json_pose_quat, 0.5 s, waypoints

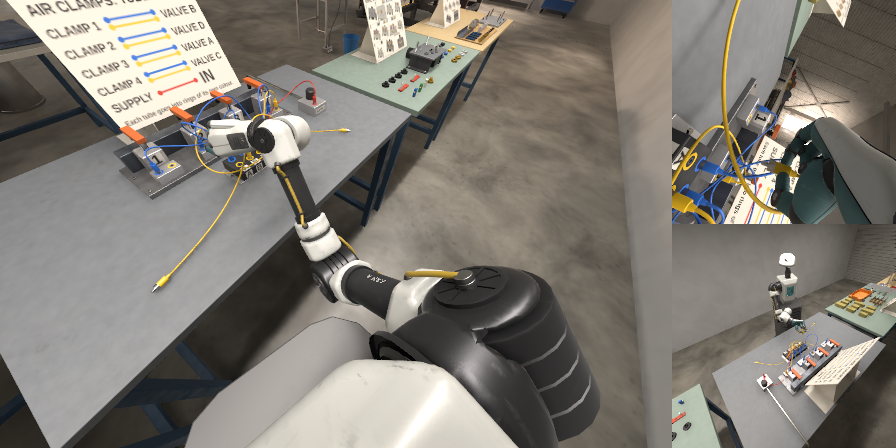R 672 -133 146, 95 0 -32, 1 100 1, 1, tips 17 35 106, 19 56 108, 6 45 63, -10 44 55, -22 42 51. Base. Camera 102 -49 504, 43 -38 -82, -59 -80 6
{"arm": {"position": [0.672, -0.133, 0.146], "rotation": [0.583, 0.007, 0.813, 0.004], "gripper": 0.001, "thumb": [0.017, 0.035, 0.106], "index": [0.019, 0.056, 0.108], "middle": [0.006, 0.045, 0.063], "ring": [-0.010, 0.044, 0.055], "little": [-0.022, 0.042, 0.051]}, "base": [0.000, 0.000, 0.000]}

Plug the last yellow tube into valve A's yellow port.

{"arm": {"position": [0.703, -0.157, 0.081], "rotation": [0.550, 0.085, 0.829, -0.055], "gripper": 0.000, "thumb": [0.021, 0.055, 0.094], "index": [0.023, 0.037, 0.094]}}
